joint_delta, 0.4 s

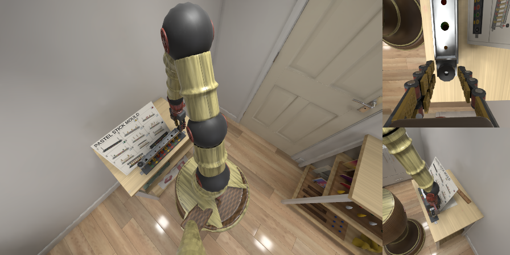R joints 25 25 0 135 0 21 -115, 403 -171 943, -1 0 -100, 100 1 -1, 42. Torso joints 276. Base. Camera 22 139 1751, 33 -38 -86, -75 -67 0

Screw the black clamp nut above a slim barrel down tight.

R543514485456620619352460 B500500500
